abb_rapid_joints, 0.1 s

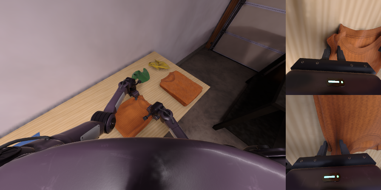R joints -7 7 -25 93 -15 -75 -91, 395 -75 818, 13 7 -99, 74 66 15, 40. L joints 32 -8 -6 41 -17 -77 -22, 559 70 820, -8 -12 -99, -74 -65 14, 21. Torso joints 881. Base. Head 0 58. Camera 123 -1 1577, 53 0 -85, 0 -100 0
T_ROB_R: MoveAbsJ [-6.9,7.3,-24.6,93.5,-15.3,-74.9,-91.0], vmax, fine, tool0;
T_ROB_R: g_MoveTo 39.6;
T_ROB_L: MoveAbsJ [32.3,-8.2,-6.0,41.3,-17.4,-77.3,-22.1], vmax, fine, tool0;
T_ROB_L: g_MoveTo 20.8;
Set_torso [880.8];
Set_base [0.0,0.0,0.0];
Set_head [0.0,58.1];

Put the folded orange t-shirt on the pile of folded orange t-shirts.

T_ROB_R: MoveAbsJ [-5.9,7.0,-24.9,92.4,-15.2,-75.2,-90.9], vmax, fine, tool0;
T_ROB_R: g_MoveTo 32.9;
T_ROB_L: MoveAbsJ [32.0,-8.4,-6.3,41.6,-17.3,-77.3,-21.9], vmax, fine, tool0;
T_ROB_L: g_MoveTo 13.0;
Set_base [0.1,0.0,0.0];
